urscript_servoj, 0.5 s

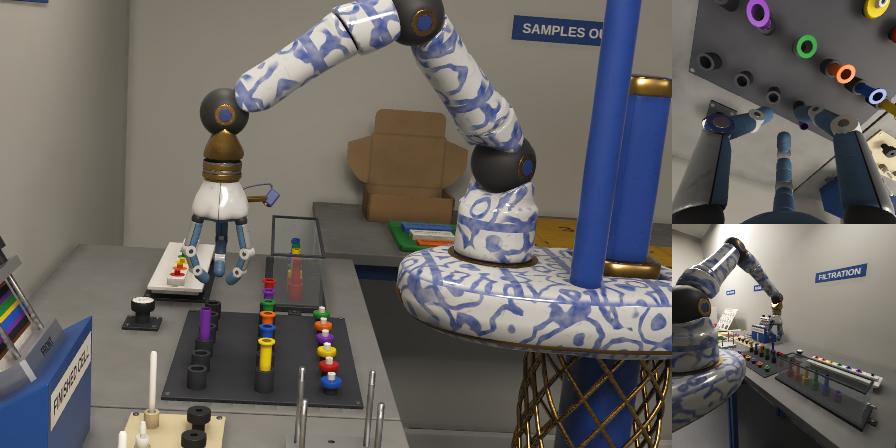R joints -38 40 -25 92 19 54 -84, 534 171 122, -1 -1 -100, 0 100 -1, 30, tips 0 -23 147, 20 12 147, -20 11 147. Torso joints 568. Base. Camera 450 1569 512, -7 -98 -21, -100 5 7
servoj([-0.6601, 0.6951, -0.4443, 1.6000, 0.3402, 0.9376, -1.4745])
rq_move(201)
set_thumb([0.000, -0.023, 0.147])
set_index([0.020, 0.012, 0.147])
set_middle([-0.020, 0.011, 0.147])
set_torso([0.568])
set_base([0.000, 0.000, 0.0000])

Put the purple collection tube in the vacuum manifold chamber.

servoj([-0.6772, 0.8285, -0.3938, 1.4805, 0.3633, 0.9121, -1.4017])
rq_move(200)
set_base([0.000, 0.000, 0.0003])
